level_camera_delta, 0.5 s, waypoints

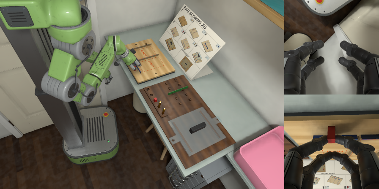R 40 872 844, 51 83 24, -44 1 90, 8, tips 18 -11 146, 18 12 146, -18 6 146, -18 -4 146. L -199 1217 991, -4 99 13, -93 -9 36, 29, tips 18 23 147, 18 -22 147, -18 -22 147, -18 23 147. Base. Camera 1817, 7 81 58, 100 -8 0

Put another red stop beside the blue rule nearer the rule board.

R500510501500500500492t500521488i500469482m500470481r500530479 L500500500t500500500i500500500m500500500r500500500
